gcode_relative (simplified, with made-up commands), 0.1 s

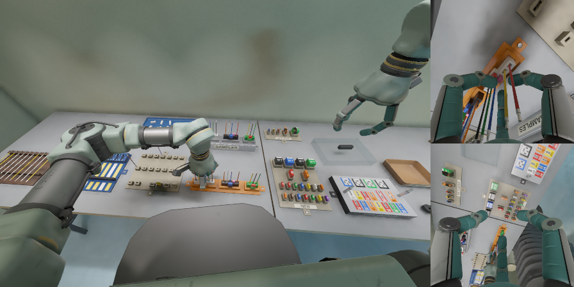R 394 -426 289, 0 0 -100, -93 36 0, 58, tips 0 -37 146, 32 19 147, -32 18 147. L 397 11 48, 0 -1 -100, 53 85 -1, 22, tips 0 20 132, 15 -9 129, -17 -10 133. Base. Camera 103 -9 572, 67 -6 -74, -9 -100 0

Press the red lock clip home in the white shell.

T2 G91 G1 X-0.1 Y-0.3 Z-4.3 A0.0 B0.0 C0.0 S24.1
T2 M100 (index) 1.0 -0.2 0.3
